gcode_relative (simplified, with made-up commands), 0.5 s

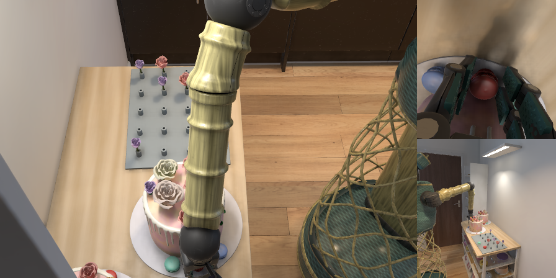R 769 -105 40, -6 -14 -99, 94 -34 -1, 39. Camera 1009 277 1169, -34 -49 -80, -82 58 0

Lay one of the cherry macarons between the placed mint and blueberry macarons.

G91 G1 X-0.2 Y0.0 Z-7.8 A0.0 B0.0 C0.0 S38.2
